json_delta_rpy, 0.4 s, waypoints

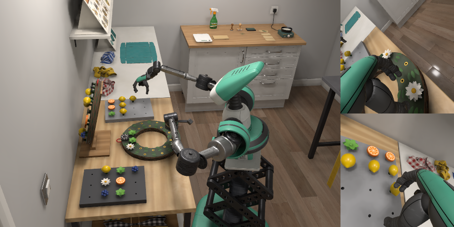R 705 -293 143, 0 0 -100, 100 -7 0, 62, tips 15 8 124, 24 85 126, 6 85 126, -10 40 66, -21 39 59. L 385 68 107, 2 -1 -100, -16 99 -1, 51, tips 15 -12 124, 24 -78 125, 6 -79 125, -10 -42 58, -22 -40 53. Base. Camera 33 1542 1271, 21 -81 -56, -97 -26 2

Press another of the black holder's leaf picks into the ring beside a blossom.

{"right": {"position": {"x": 0.1, "y": 0.4, "z": -0.1}, "thumb": {"thumb_x": 0.1, "thumb_y": 0.0, "thumb_z": 0.0}, "index": {"index_x": 0.0, "index_y": 0.2, "index_z": 0.0}, "middle": {"middle_x": 0.0, "middle_y": 0.2, "middle_z": 0.0}, "ring": {"ring_x": 0.0, "ring_y": -0.1, "ring_z": -0.6}, "little": {"little_x": 0.1, "little_y": 0.0, "little_z": -0.2}}, "left": {"position": {"x": 52.9, "y": 57.3, "z": 23.7}, "rotation": {"roll": 0.7, "pitch": -3.5, "yaw": 8.0}, "thumb": {"thumb_x": 0.3, "thumb_y": -1.4, "thumb_z": 0.0}, "index": {"index_x": 0.0, "index_y": -0.9, "index_z": 0.0}, "middle": {"middle_x": 0.0, "middle_y": -0.5, "middle_z": 0.0}, "ring": {"ring_x": 0.1, "ring_y": 2.2, "ring_z": 6.6}, "little": {"little_x": 0.7, "little_y": 1.3, "little_z": 6.1}}, "base": {"forward": -0.1, "left": 0.0, "turn_left": 0.0}}
